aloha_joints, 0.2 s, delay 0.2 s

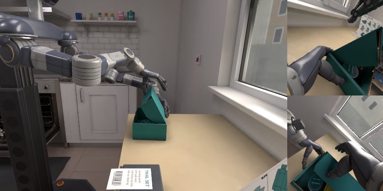R joints 14 81 -83 84 38 -69 61, 601 37 1015, 21 5 -98, 95 23 21, 92, tips 17 -5 124, 21 102 125, 4 102 125, -12 103 122, -27 100 105. L joints 25 58 -65 33 118 -63 -26, 618 77 877, -35 -74 -58, -90 43 0, 96, tips 15 10 123, 21 -106 124, 4 -106 125, -12 -107 121, -28 -105 102. Torso joints 592. Base. Camera 570 -863 1231, -3 96 -26, 100 3 1
[0.432, 1.013, -1.127, 0.580, 2.064, -1.106, -0.449, 1.00, 0.015, 0.010, 0.123, 0.021, -0.106, 0.124, 0.004, -0.106, 0.125, -0.012, -0.107, 0.121, -0.028, -0.105, 0.102, 0.242, 1.410, -1.454, 1.463, 0.663, -1.196, 1.073, 0.96, 0.017, -0.005, 0.124, 0.021, 0.102, 0.125, 0.004, 0.102, 0.125, -0.012, 0.103, 0.122, -0.027, 0.100, 0.105, 0.592, 0.000, 0.000, 0.000]

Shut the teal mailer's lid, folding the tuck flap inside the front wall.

[0.430, 1.012, -1.126, 0.578, 2.065, -1.101, -0.450, 1.00, 0.016, 0.007, 0.123, 0.021, -0.106, 0.124, 0.004, -0.106, 0.125, -0.013, -0.106, 0.122, -0.029, -0.105, 0.103, 0.299, 1.305, -1.557, 1.604, 0.397, -1.169, 1.251, 0.95, 0.018, -0.004, 0.124, 0.021, 0.102, 0.125, 0.004, 0.103, 0.125, -0.012, 0.103, 0.121, -0.027, 0.101, 0.104, 0.593, 0.000, 0.000, 0.000]
